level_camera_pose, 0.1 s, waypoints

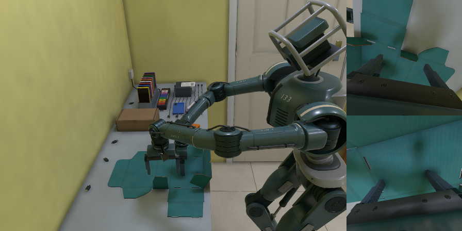R -14 860 1092, -1 100 0, -7 0 -100, 110. L -97 770 950, -1 100 3, -100 -1 -1, 110. Base. Camera 874, -3 48 88, 100 7 0
R497715523499600500493500400110 L476693487499600503400499499110 B500500500

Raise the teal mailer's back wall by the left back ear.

R497719523499600500494500400110 L473706487499600503400499501110
